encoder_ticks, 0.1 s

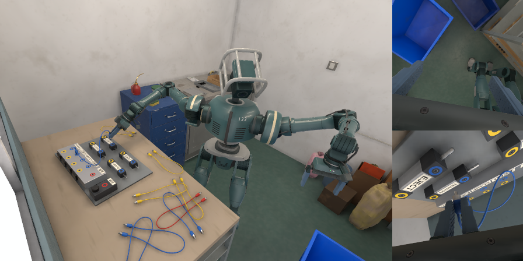R joints 84 134 -93 121 -120 41 -127, 254 -647 122, 58 -46 -67, 72 69 14, 12. L joints -11 116 23 103 117 -94 21, 380 412 243, 0 0 -100, 0 -100 0, 110. Torso joints 371. Base. Camera 1092 78 817, -83 -22 -52, -30 95 8
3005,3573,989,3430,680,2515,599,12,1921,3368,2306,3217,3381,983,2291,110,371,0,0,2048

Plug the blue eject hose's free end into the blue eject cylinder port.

2998,3595,929,3431,593,2459,557,0,1920,3368,2306,3216,3381,984,2291,110,371,0,0,2048
